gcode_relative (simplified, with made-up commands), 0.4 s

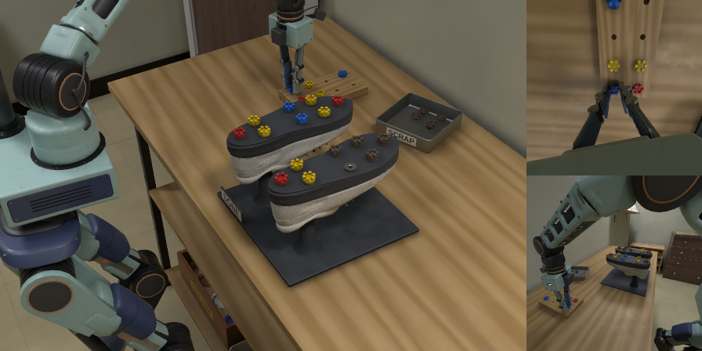R 607 205 52, 0 1 -100, 36 -93 -1, 22. Base. Camera -14 -1314 1044, 26 74 -62, 93 -37 -6

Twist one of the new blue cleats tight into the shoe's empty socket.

G91 G1 X-10.1 Y-47.8 Z57.2 A-0.1 B-0.2 C2.8 S0.0
